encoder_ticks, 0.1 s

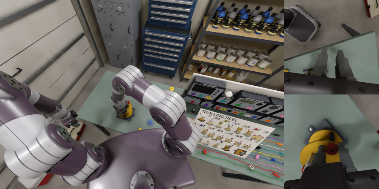R joints -39 39 33 88 0 21 -166, 366 55 137, 0 0 -100, -42 91 0, 32. L joints 32 13 30 119 0 18 -91, 305 341 240, 0 0 -100, 87 50 0, 22. Torso joints 899. Base. Camera 11 -13 901, 53 -12 -84, -22 -98 0
1609,2493,2420,3045,2044,2282,162,32,2409,2193,2385,3407,2042,2250,1008,22,899,0,0,2048

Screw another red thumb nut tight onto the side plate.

1610,2490,2422,3048,2054,2276,151,15,2409,2193,2385,3407,2042,2250,1008,22,899,0,0,2048
